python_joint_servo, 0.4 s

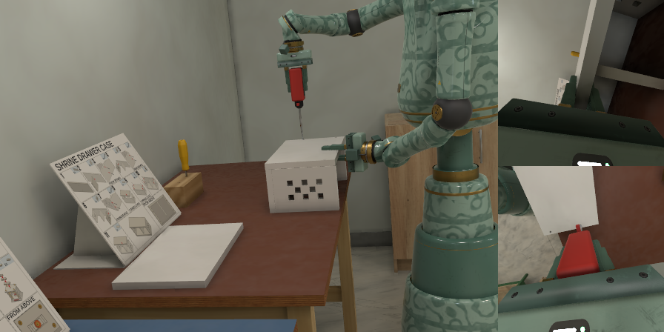R joints 69 49 -71 102 116 -117 2, 448 -259 1123, 0 0 -100, 100 -7 0, 42. L joints 2 5 -62 72 -97 -53 46, 363 -52 939, 94 -35 0, 0 0 -100, 17. Torso joints 508. Base. Camera 298 1729 1297, 17 -96 -21, -98 -15 -11
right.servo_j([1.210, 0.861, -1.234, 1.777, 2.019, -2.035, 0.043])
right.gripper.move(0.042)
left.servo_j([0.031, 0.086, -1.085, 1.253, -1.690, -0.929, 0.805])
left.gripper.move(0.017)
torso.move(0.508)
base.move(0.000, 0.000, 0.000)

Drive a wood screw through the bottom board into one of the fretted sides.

right.servo_j([1.184, 0.855, -1.235, 1.760, 1.986, -2.017, 0.022])
right.gripper.move(0.032)
left.servo_j([0.027, 0.084, -1.078, 1.257, -1.675, -0.912, 0.781])
left.gripper.move(0.000)
torso.move(0.507)
